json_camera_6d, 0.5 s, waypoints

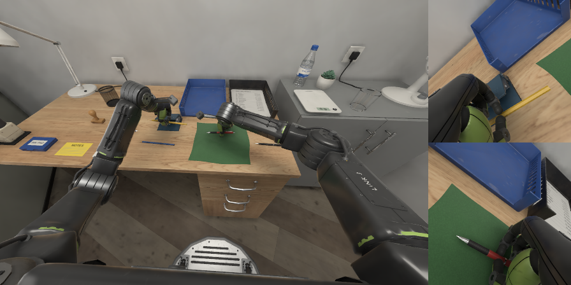R 37 -46 717, -1 68 74, 8 -73 68, 0, tips 18 34 106, 20 53 108, 6 44 64, -11 42 58, -22 42 52. L -207 -89 641, 0 67 74, -9 74 -67, 0, tips 18 -35 106, 19 -52 108, 7 -45 65, -10 -42 57, -22 -42 52. Base. Camera 1230, 0 -67 -74
{"right": {"position": [0.037, -0.046, 0.717], "rotation": [-0.997, -0.065, 0.050, 0.081, -0.733, 0.675], "gripper": 0.000, "thumb": [0.018, 0.034, 0.106], "index": [0.020, 0.053, 0.108], "middle": [0.006, 0.044, 0.064], "ring": [-0.011, 0.042, 0.058], "little": [-0.022, 0.042, 0.052]}, "left": {"position": [-0.207, -0.089, 0.641], "rotation": [0.995, 0.069, -0.065, -0.095, 0.737, -0.670], "gripper": 0.000, "thumb": [0.018, -0.035, 0.106], "index": [0.019, -0.052, 0.108], "middle": [0.007, -0.045, 0.065], "ring": [-0.010, -0.042, 0.057], "little": [-0.022, -0.042, 0.052]}, "base": [0.000, 0.000, 0.000]}

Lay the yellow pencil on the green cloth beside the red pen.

{"right": {"position": [0.037, -0.047, 0.717], "rotation": [-0.997, -0.065, 0.049, 0.081, -0.733, 0.675], "gripper": 0.007, "thumb": [0.018, 0.028, 0.106], "index": [0.019, 0.059, 0.108], "middle": [0.007, 0.045, 0.064], "ring": [-0.011, 0.042, 0.058], "little": [-0.021, 0.041, 0.053]}, "left": {"position": [-0.207, -0.089, 0.641], "rotation": [0.995, 0.070, -0.064, -0.095, 0.736, -0.670], "gripper": 0.000, "thumb": [0.018, -0.039, 0.104], "index": [0.020, -0.047, 0.105], "middle": [0.007, -0.045, 0.065], "ring": [-0.010, -0.043, 0.057], "little": [-0.022, -0.042, 0.052]}, "base": [0.000, 0.000, 0.000]}
